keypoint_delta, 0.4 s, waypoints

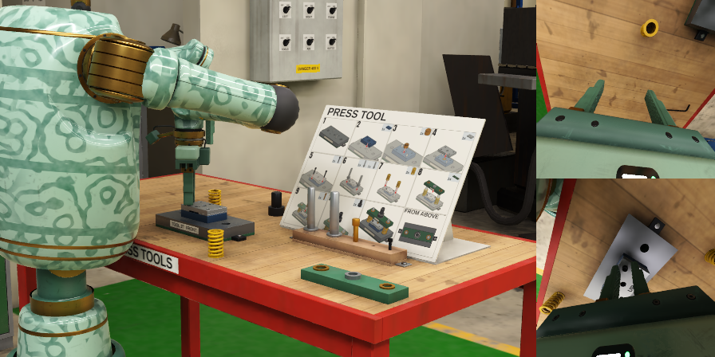R -174 370 1797, -2 100 -1, 2 2 100, 20. L -180 280 2082, 0 100 0, -73 0 -69, 72. Base. Camera 439, 0 18 98, 100 0 0

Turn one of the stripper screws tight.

R500500500533500516466498483 L500500500 B500500500
